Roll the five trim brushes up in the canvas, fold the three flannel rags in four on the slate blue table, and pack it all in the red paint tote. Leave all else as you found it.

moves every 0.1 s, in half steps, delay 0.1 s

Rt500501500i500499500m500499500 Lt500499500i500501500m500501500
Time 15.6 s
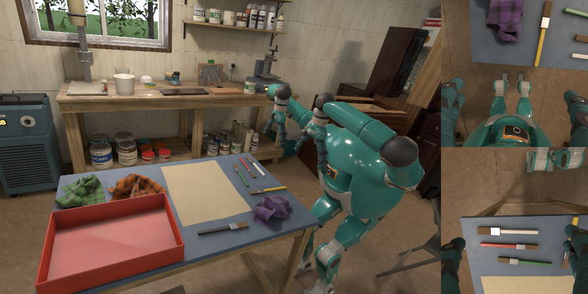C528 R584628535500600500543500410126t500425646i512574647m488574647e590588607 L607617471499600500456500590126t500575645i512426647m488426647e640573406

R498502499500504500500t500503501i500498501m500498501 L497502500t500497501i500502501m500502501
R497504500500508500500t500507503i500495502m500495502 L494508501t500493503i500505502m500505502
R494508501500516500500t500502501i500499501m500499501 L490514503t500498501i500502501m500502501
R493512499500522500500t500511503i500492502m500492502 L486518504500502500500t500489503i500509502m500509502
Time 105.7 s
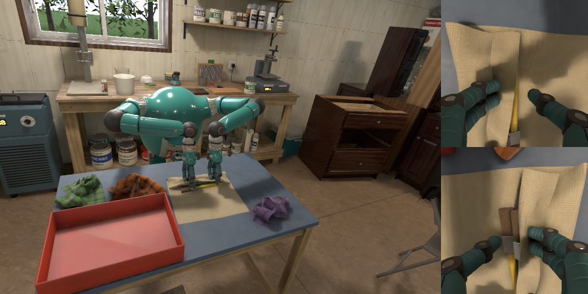C528 R483665473507598482464520591035t500473646i512526646m488526647e405604480 L513663483508598481536480409036t500526645i512475647m488473647e556593549

R501464498512500504500m500503500 L502464497513500506500m500498500
R501456498516500505500t500495500i500505500m500505500 L501456498516500505500t500505500i500495500m500497500
R500454500518500506500 L498454499518500506500
R502458501516500505500t500496500i500504500m500504500 L500458497518500506500t500504500i500496500m500497500
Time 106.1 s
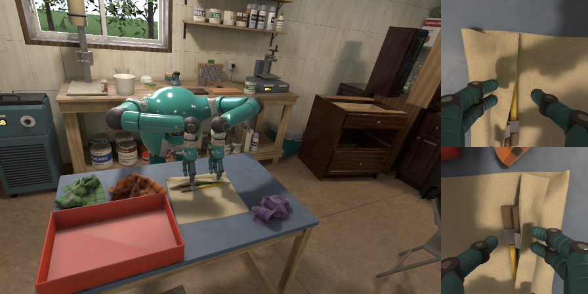C528 R483657473504600492463509593044t500469646i512530646m488530647e406601480 L513655483503600492537491408044t500531646i512470647m488470647e554592548

R503466500512500504500t500498500 L501468498513500506500
R501478498509500505500 L500478500508500503500
R500490500
L500498500
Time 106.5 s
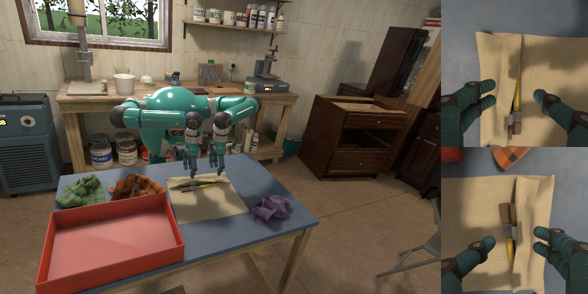C528 R483650473500600500463500593049t500466646i512533646m488532647e410599481 L513649483500600500537500407049t500534645i512467647m488467647e551591546

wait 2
Rt500498500i500502500m500502500 Lt500501500i500499500m500498500
R499502502t500496500i500504500m500504500 L500504503t500504500i500496500m500496500
R500504503t500496500i500504500m500504500 L499506504
R502506504t500496500i500503500m500504500 L501506506t500504500i500496500m500497500
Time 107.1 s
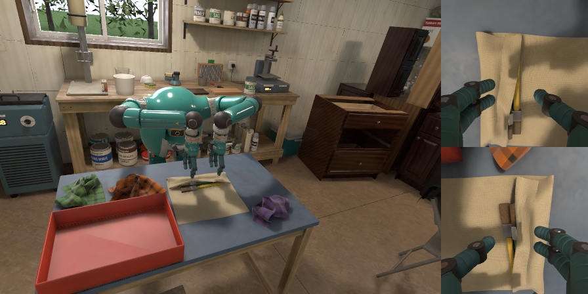C528 R483651473500600500463500593052t500465646i512534646m488534647e410599481 L513649483500600500537500407052t500535645i512466647m488466647e551591546

R502508504500498500500t500495500i500504500m500505500 L499506507t500503500i500496500m500496500
R501508506i500504500 L499508507t500504500i500496500m500496500
R501506506t500495500i500506500m500505500 L498508506t500504500i500496500m500496500
R501506506i500504500e502494501 L498506506t500504500i500497500m500496500
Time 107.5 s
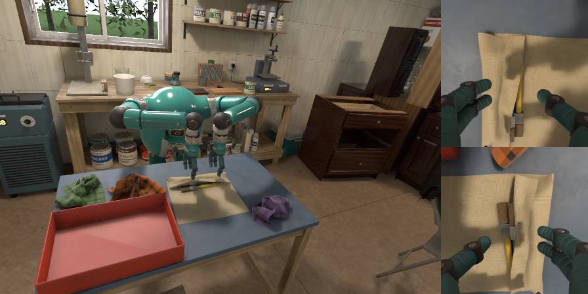C528 R484652474500600500462500593062t500459646i512539646m488539647e410600481 L513650485500600500537500407061t500539645i512461647m488462647e552591547

R502506504t500495500i500506500m500506500 L499506504t500504500i500496500m500496500
R500506503i500504500m500504500 L501506506500498500500t500504500i500496500m500496500
R501506506t500494500i500506500m500506500 L499506507t500504500i500495500m500496500
R501506506t500496500i500504500m500504500 L498506506t500504500m500496500e502494504
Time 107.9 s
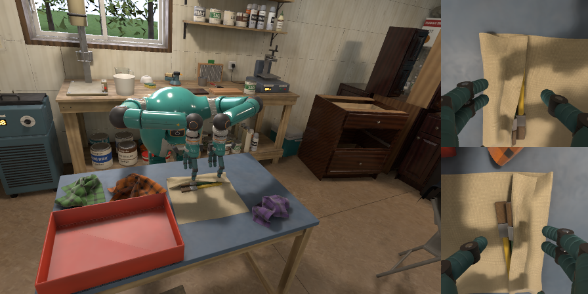C528 R484653475500600500462500593073t500454646i512545646m488544647e410599481 L512652486500600500538500407070t500544645i512457647m488457647e553591547

R501506506t500494500i500506500m500506500 L499508504t500504500i500496500m500495500
R500506503t500497500i500503500m500504500 L499506504t500504500i500496500
R500508503t500494500i500506500m500506500 L499508507t500504500i500495500m500496500
R501508506t500497500i500503500m500503500 L499506507m500496500
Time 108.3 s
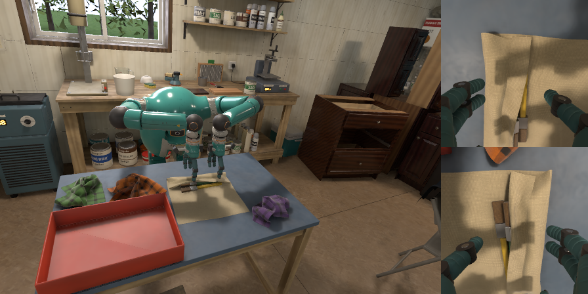C528 R484655476500600500462500593084t500449646i512550647m488550647e410600481 L512653487500600500538500408079t500549646i512453647m488452647e554591548

R501506506500498500500t500494500i500506500m500506500 L499508507t500504500i500496500m500495500
R502506504t500498500i500502500m500502500 L498508506
R502506504t500494500i500506500m500506500 L498508506t500505500i500495500m500496500
R501506506t500498500i500503500m500503500 L499508504500498500500t500503500i500497500
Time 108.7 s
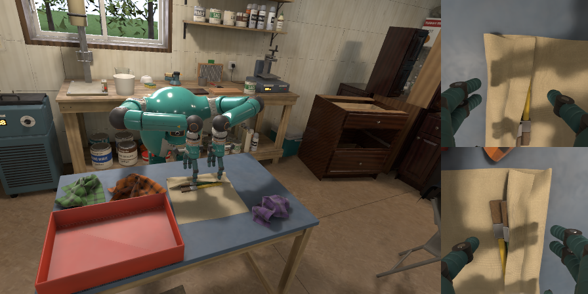C528 R484656477500600500462500592095t500443646i512555647m488555647e410601481 L512655489500600500538500408089t500554646i512448647m488447647e555591549

R501506506t500493500i500507500m500507500 L501512506t500504500i500496500m500496500
R502508504t500497500i500503500m500503500 L499516504
R500516503t500495500i500505500m500505500 L500522503
R500526503 L500526500
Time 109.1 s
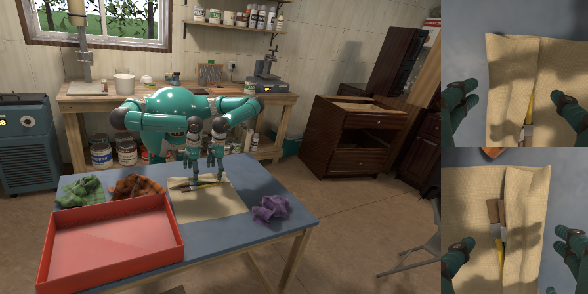C528 R484658478500600500462500592106t500438646i512561647m488561647e410602481 L512658490500600500539500408097t500558646i512444647m488443647e555593549

R500532500 L500528500
R500534500 L500528500
R500534500 L500528500
R500532500 L500528500
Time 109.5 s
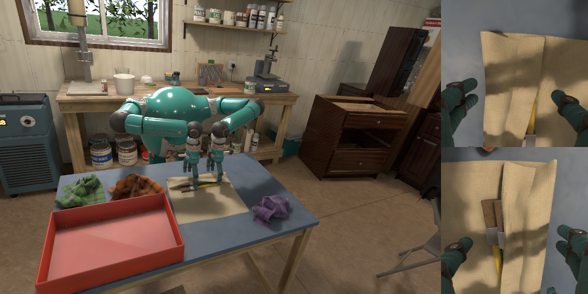C528 R484664479500600500462500592111t500435646i512564647m488564647e410605480 L512663490500600500539500408098t500558646i512443647m488443647e556595548

R500528500 L499522502
R500520500 L499516502
L500508500
R500502500
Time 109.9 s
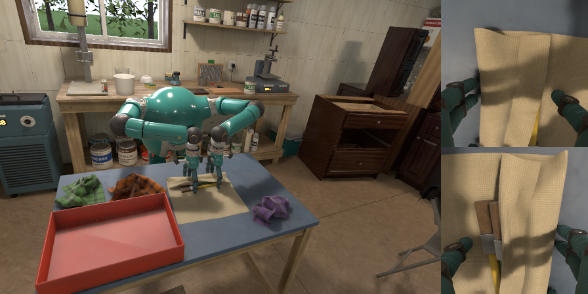C528 R484670479500600500462500592112t500435646i512564647m488564647e410608480 L512668490500600500539500408098t500558646i512443647m488443647e556597547

hold
L500500500
Rt500501500m500501500 Lt500499500i500499500m500499500
R499500502t500505500i500498500m500498500 Li500501500m500501500
Rt500504500i500497500 L499500502t500497500i500503500m500503500
R499500504i500496500m500496500 L498500503t500497500i500501500m500501500
R498500506t500499500i500499500m500499500 L498500503t500493500i500503500m500503500
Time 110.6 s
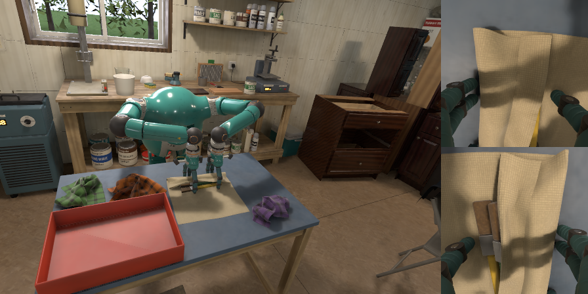C528 R484670479500600500462500592107t500439646i512562647m488563647e410608480 L512669490500600500539500408096t500557646i512444647m488444647e556598547

R498500506t500504501i500497501m500497501 L499500504t500497500i500504500m500504500
R498500503t500503500i500496500m500496500 L499500504t500498500
R499500504 L499500504t500499500i500504500m500504500
R498500506t500502499i500497499m500494499 L498500503i500504500m500504500
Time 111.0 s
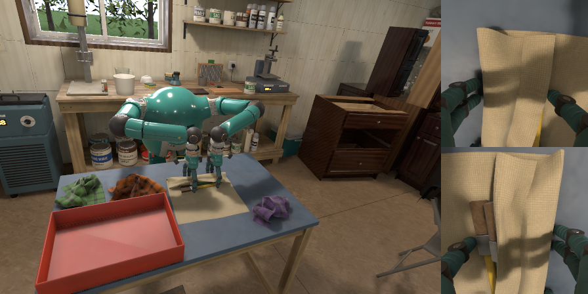C528 R484670480500600500462500592101t500441646i512559647m488559647e409608480 L511669491500600500539500408087t500552646i512448647m488447647e556597548

R498500506i500496499m500497499 L498500503t500498500i500504500m500504500
R496500505t500506500i500496500m500496500 L499500504t500497500i500504500m500504500
R498500506t500508500i500495500m500495500 L499500504t500497500i500504500m500504500
R498500506i500494500m500495500 L498500506t500497500i500504500m500504500
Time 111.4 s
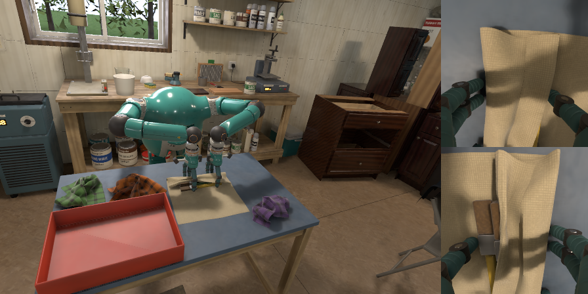C528 R483670481500600500462500592091t500445646i512553646m488553647e409608480 L511669492500600500539500408080t500550646i512453647m488452647e557597548

R498500506t500507500i500495500m500495500 Lt500497500i500504500m500505500
Rt500496500i500495500m500495500 L499500504t500493500i500504500m500505500
R498500506i500495500m500495500 L499500504t500497500i500505500m500505500
R498500506i500495500m500495500 L499500504t500497500i500505500m500505500
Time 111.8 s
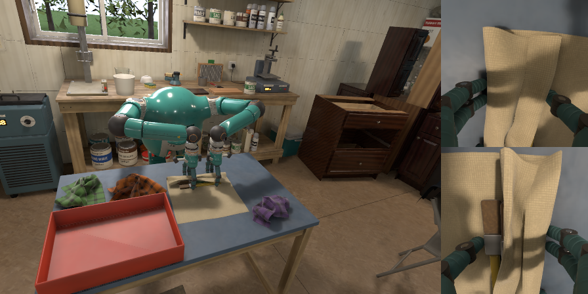C528 R483670482500600500462500592081t500450646i512548646m488548647e409608480 L511669493500600500539500408072t500546646i512457647m488457647e557597548

R498500503i500495500m500495500e497494500 L498500503t500496500
R499500502t500505500i500498500m500499500e502492501
Rt500511500i500496500m500496500 L499498502t500499500
Rt500514500i500494500m500493500 Lt500496499i500504499m500504499
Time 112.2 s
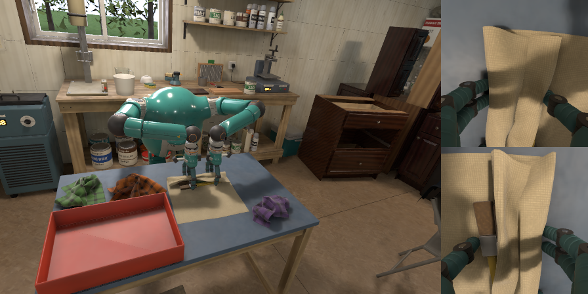C528 R482670483500600500462500592079t500447646i512543646m488544647e408607480 L510668493500600500539500408063t500542646i512461647m488461647e557597549

Rt500513500i500492500 Lt500493499i500507499m500507499
Rm500493500 Lt500490499i500508499m500508499
L500500500m500508499
Lt500492499
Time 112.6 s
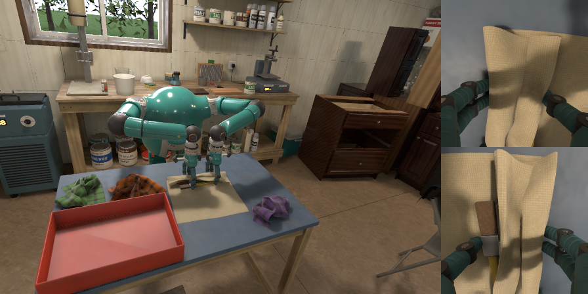C528 R482670483500600500462500592077t500449646i512543646m488543647e408607480 L510669493500600500539500408061t500541645i512463646m488463646e557597549

Lt500494500i500505500m500506500
Lt500495500m500505500
Lt500496500i500504500
Lm500504500
Lt500496500i500503500
Rt500509500i500494500m500495500
Rt500511500i500492500m500493500 Lt500497500i500502500m500503500
Rt500512500 Lt500498500i500500499m500500499
Lt500499500i500498500m500499500
Lm500499500
Lt500498500i500499500m500499500
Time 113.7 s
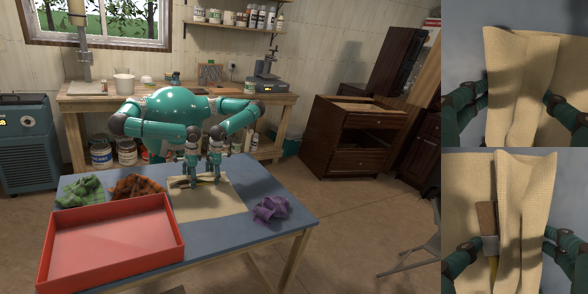C528 R482670483500600500462500592076t500450646i512543647m488543647e408607480 L510669493500600500539500408064t500542646i512461647m488461647e557597549

Ri500492500 L500500500
Lt500497500i500502500m500502500
Lt500493499i500506499m500506499
Lt500490499i500508499m500508499
Lt500490499i500508499m500508499
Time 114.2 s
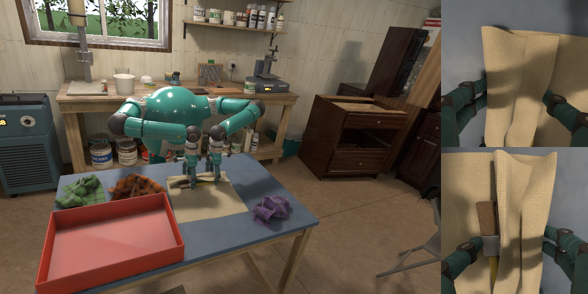C528 R482670483500600500462500592076t500450646i512543647m488543647e408607480 L510669493500600500539500408064t500541646i512461647m488461647e557597549

Rm500492499 Lt500493500i500506500
Lt500495500i500505500m500505500
Lt500496500i500504500m500504500
Lt500497500i500503500m500503500
Li500502500
Lt500498500m500502500
hold
hold
Li500501500
Lt500498500
hold
Lm500502500
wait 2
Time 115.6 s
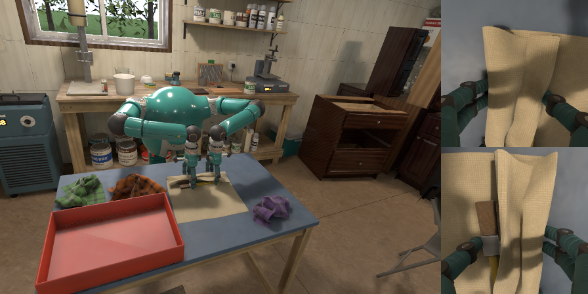C528 R482670483500600500462500592076t500450646i512543647m488543646e408607480 L510668493500600500539500408063t500541646i512462647m488461647e557597549

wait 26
Rt500510500i500494500m500495500 L501500498t500499500i500501500m500501500
R500500497t500505500i500501500m500501500 Lt500501500i500498500m500498500
R501500496t500502500i500504500m500504500 L500498497t500503500i500496500m500496500
R501498496t500499500i500506500m500506500 L501494496t500504500i500495500m500495500
Rt500498500i500507500m500507500 L501486498
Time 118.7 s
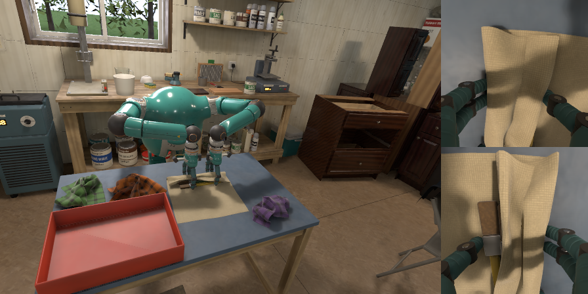C528 R483670483500600500462500592079t500450646i512546647m488546646e408607480 L510668493500600500539500408067t500543646i512459647m488459647e557597548

R501490498i500504500m500505500 L501474498i500497500m500497500
R501464498t500498500i500502500 L501458498
R500438497 L501446496
R503432490 L503444490
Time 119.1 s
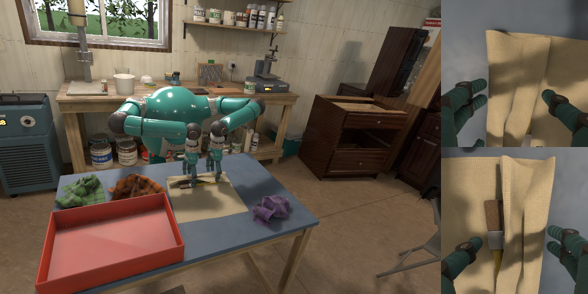C528 R483664482500600500462500592086t500448646i512551647m488551646e408605480 L511661493500600500539500408073t500545646i512456647m488455647e557594549

R505440481t500503500i500497500m500497500 L507452485
R506464479t500505500i500498500 L508472481t500497500i500503500m500503500
R506486479t500504500i500497500m500496500 L508488481
R506498477t500501500i500499500m500498500 L509498479i500502500m500502500
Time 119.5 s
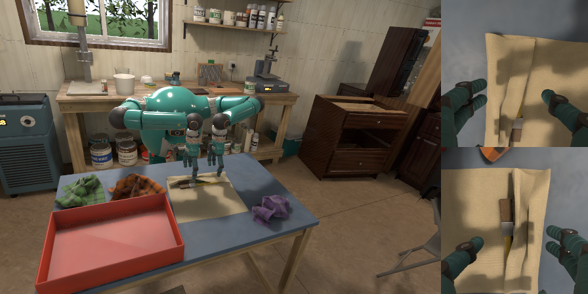C528 R484654478500600500462500592080t500452646i512549647m488549646e410600481 L512653489500600500539500408069t500543646i512457647m488457647e555591549

R507500472t500504500i500496500m500496500e509498502 L510500475t500494499i500505499m500505499
R508500471t500502500i500495500m500495500e510496503 L512502472t500500499i500501500m500501500e486500489
R508500471t500502500m500495500 L512502472t500496500i500504500m500504500
R508500471t500502500i500495500m500495500 L512500472500500500500t500498500
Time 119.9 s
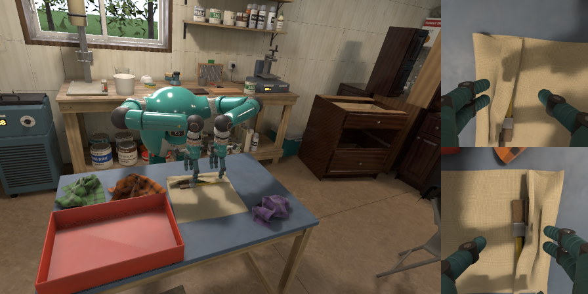C528 R486654472500600500462500592073t500454646i512545647m488544646e412600481 L515653483500600500539500408064t500541645i512460647m488460646e552592546

R506500469t500506500i500495500m500495500 L512500472t500497500
R508500468t500503500i500495500m500495500 L512500472t500498500i500503500m500503500
R509502469t500504500i500495500m500495500 L511502473t500497500
R508500471t500505500i500495500m500495500 L512502472t500494499i500505499m500505499
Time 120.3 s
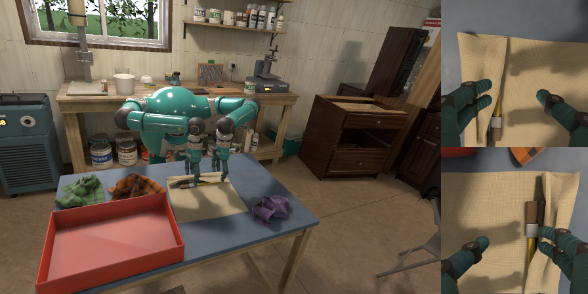C528 R487654466500600500462500592065t500458646i512540647m488539646e414601482 L517652477500600500539500408058t500538645i512463647m488463647e550593544

R508500471i500495500m500495500 L511500470t500495500i500505500m500505500
R508500471t500505500i500495500m500495500 L511500470t500499500i500501500m500501500
R508500471t500505500i500495500m500495500 L511500473t500496500i500503500m500503500
R506500477t500505500i500495500 L510500477t500499500i500501500m500501500
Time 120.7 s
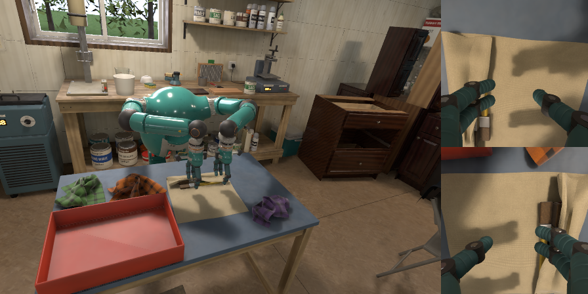C528 R489654458500600500462500592052t500464646i512534647m488533646e419602483 L520652470500600500539500408049t500533645i512467647m488467646e545595540

R505500484t500501500i500499500m500499500 L507500485500500500500t500496500i500503500m500503500
R502500491t500505499i500496499m500496499 L503500492t500500501
Rt500502500i500498500m500499500 Lt500497500i500502500m500502500
R500500500t500505499i500496499m500497500 Lt500501500i500501500
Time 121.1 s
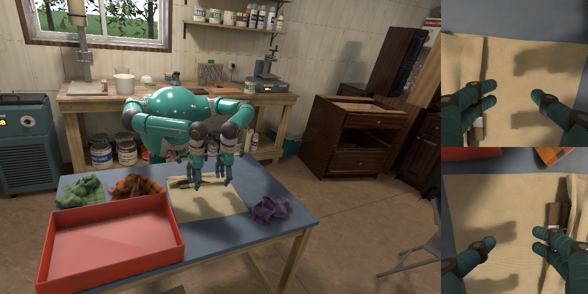C528 R490654456500600500462500592044t500468645i512530646m488530646e421603483 L521652468500600500539500408044t500530646i512470647m488469646e543596539

Rt500500501i500501500m500501500
Rt500499500i500501500m500501500 B501500500
B510499500
B524496500
B536494500
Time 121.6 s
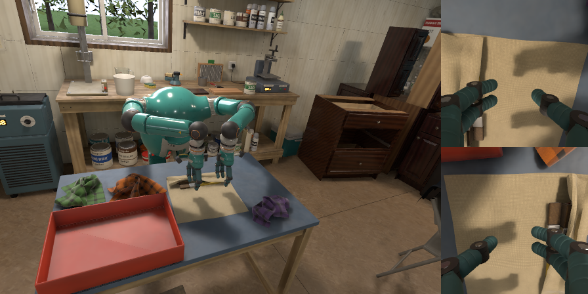C528 R490653455500600499462501592044t500468645i512530646m488530646e421603482 L521652468500600500539500408045t500531645i512470647m488470646e543596537

L502508491 B540493500
B533494500
B517497500
hold
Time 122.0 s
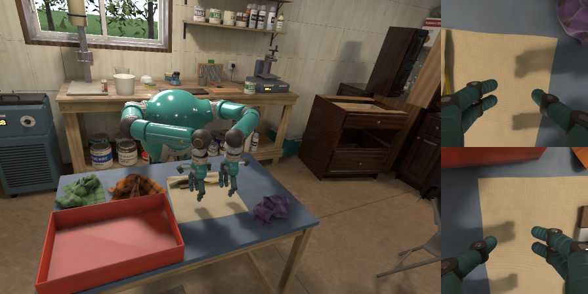C528 R494655438500600500462500592045t500468645i512530646m488530646e425603465 L526653450500600500539501408045t500531645i512470647m488470646e548596521

hold
hold
hold
hold
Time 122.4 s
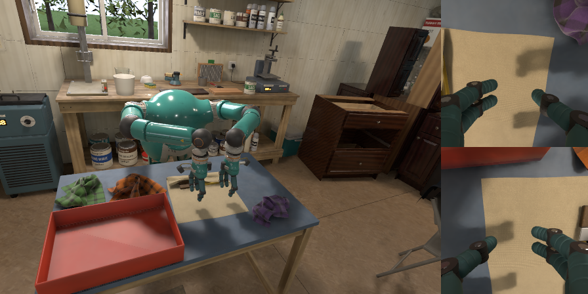C528 R494654439500600500462500592045t500468645i512530646m488530646e425602466 L525652451500600500539500408045t500531645i512470647m488470646e547596522

hold
hold
hold
R499514489502502501500t500501500 L507514491500502500500
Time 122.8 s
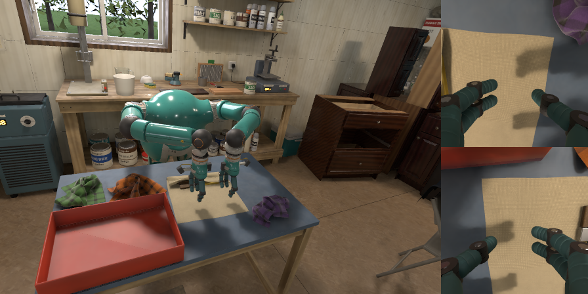C528 R494654439500600500462500592045t500468645i512530646m488530646e425603466 L525652451500600500539500408045t500531645i512470647m488470646e547596522

R499530476502504501500t500503500i500498500m500498500 L516530480502504501500
R499548466504504501500t500502500i500499500 L523548467504506501500t500496500i500503500m500502500
R498554460504506501500t500503500i500497500m500498500 L526554464503506500500t500499500i500501500m500501500
R498546473t500500501i500500501m500500501 L517548475t500497500i500503500m500502500
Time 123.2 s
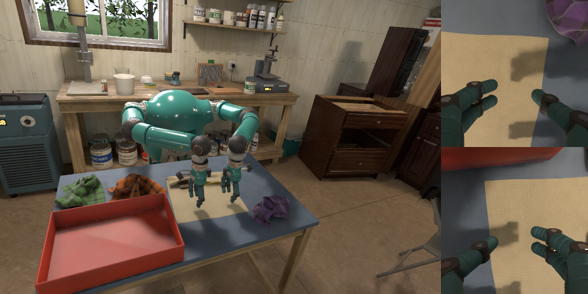C528 R494660435499600502464498593042t500470645i512529646m488529646e428606466 L529658447499600501536502407043t500531645i512470647m488470646e544601519

R500530490t500499500 L507532491500502500500t500501500i500499500m500501500
R501518498t500499500i500501500 L501520498i500499500
R500512500 L500512500i500499500
L500508500
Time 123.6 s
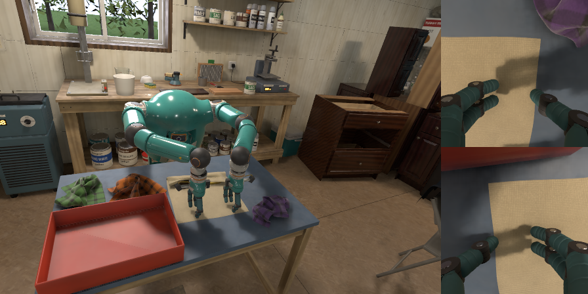C528 R494667431499600503465497594042t500470646i512529647m488529647e430611466 L531666444499600502534502406041t500530645i512471647m488471646e541607516

hold
hold
hold
R500504500 L500502500
R500508500 L500508500
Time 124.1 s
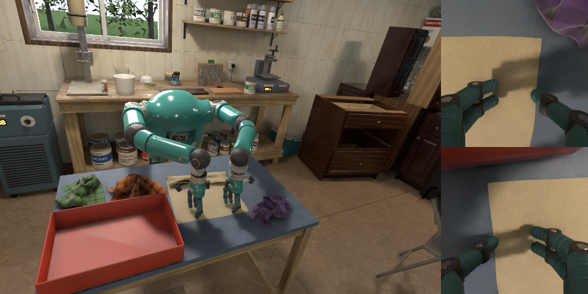C528 R494668431499600502465497594042t500470646i512529647m488529647e430611466 L531667444499600502534502406042t500530645i512471647m488471646e541607516

R500510500 L500510500
R500510500 L500510500
hold
hold
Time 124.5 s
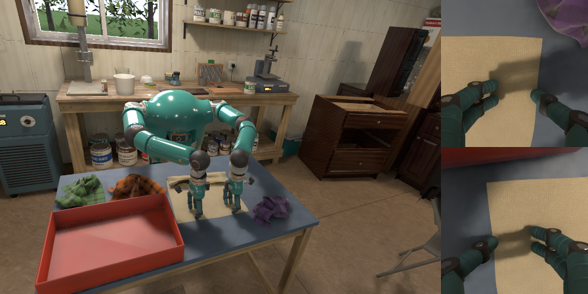C528 R494670431499600502465497594042t500470646i512529647m488529647e429612466 L531668444499600502534502406041t500530645i512471647m488471646e541608516

R501500498
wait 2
R500502500
Lt500501501
hold
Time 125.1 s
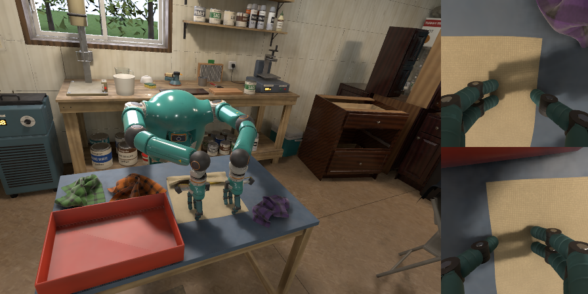C528 R494670431499600502465497594042t500470646i512529647m488529647e430612466 L531668444500600501534501406041t500530645i512471647m488471646e541608516

hold
R500504500 Lt500502501
hold
hold
hold
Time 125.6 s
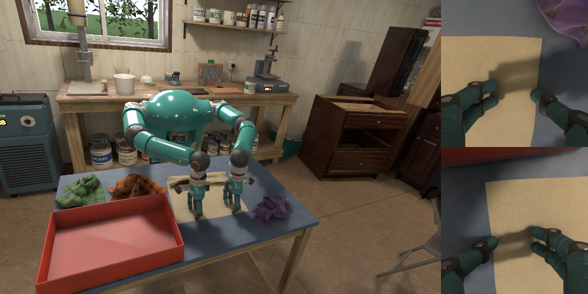C528 R494671431499600502465498594042t500470645i512529647m488529647e429612466 L531668444500600501534501406041t500530646i512471647m488471646e541608516

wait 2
R500502500t500502500i500498500m500497500 L499504502t500498500i500501500m500501500
R499502502t500506499i500495499m500494499 L499502504t500493498i500505499m500504499
R499502504t500511497i500491498m500491497 L498500506t500488497i500508499m500508499
R499502504t500511497i500491498m500491497 L498500506t500489497i500508498m500508498
R499500504t500512497i500490498m500490498 Lt500489497i500510498m500510498
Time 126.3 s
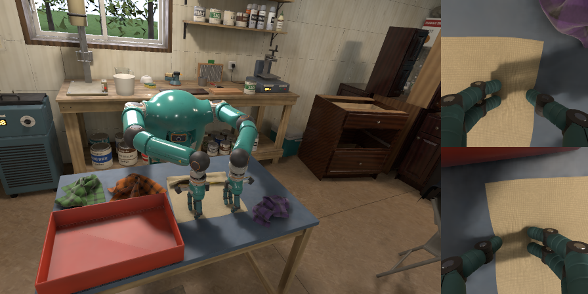C528 R494671432499600502466497594028t500477644i512523645m488522645e429612466 L531668444499600502534502406028t500521644i512476646m488476646e542607516

R499500504t500507498i500494499m500494499 L498498503t500502502i500501501m500500501
R499500504t500496503i500502502m500502502 L499498504t500506503i500497502m500496502
R499500504t500495503i500503502m500504502 L499500504t500500501i500500501m500500501
R498500506t500501501i500499501m500499501 L499500504t500491497i500507498m500507498
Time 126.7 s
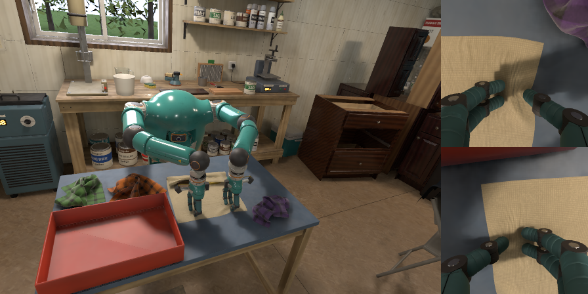C528 R493671433499600502465497594018t500482644i512518645m488518645e428613465 L530668445499600502534502406025t500521645i512479646m488478646e543607517

Rt500502501i500497501m500497501 L499500504t500489497m500508498
R498500503t500502501i500496501 L499500504t500488496i500509497m500510497
R498500503t500502501i500496500m500497500 L498500503i500507498m500508498
R498502506t500503501i500496500m500496500 L498500503t500494498i500507499m500506499
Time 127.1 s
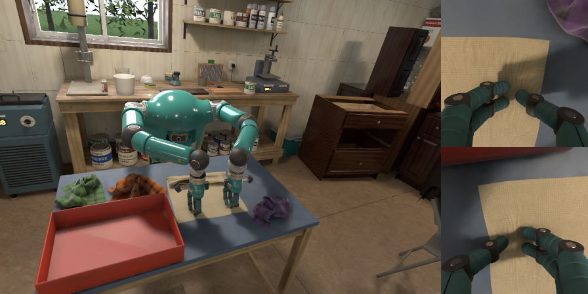C528 R493671434499600502465498594015t500483645i512516647m488516646e427612465 L530668446499600502534502406003t500508641i512488644m488488644e544607518

Rt500504499i500496499m500496499 L499500504t500505505i500498503m500498503
R498502506t500502500i500497500m500498500 L498500506t500506506i500498504m500497504
R498502506t500504500i500495500m500496500 L498500506t500504504i500499503m500499503
Rt500503501 L499500504t500498501i500503501m500503501
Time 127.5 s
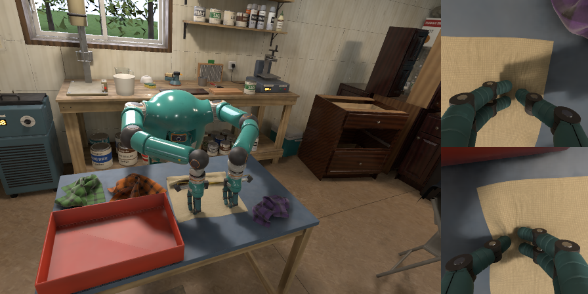C528 R493671435499600502466498594008t500487645i512512646m488513646e426612465 L530668447499600502534502406006t500511645i512488646m488488646e545606518

R499502502t500504500i500495500m500496500 Lt500495500i500505500m500505500
Rt500504500i500495500m500496500 Li500506500m500505500
Rt500504500i500495500m500496500 Lt500497500i500505500m500505500
Rt500504500i500495500m500496500 Lt500497499i500503499m500503499
